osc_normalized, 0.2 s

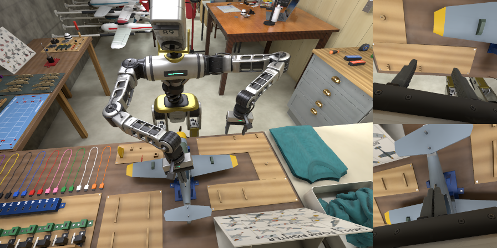R 571 -7 156, 20 19 -96, 2 -98 -19, 2. L 359 269 177, -1 0 -100, -17 -98 0, 72. Base. Camera 917 -33 851, -69 7 -72, 11 99 0

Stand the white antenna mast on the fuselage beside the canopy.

[-0.004, -0.001, -0.012, 0.017, -0.022, 0.000, 0.94, 0.000, 0.000, 0.000, 0.000, 0.000, 0.000, -0.31, 0.000, 0.000, 0.000]
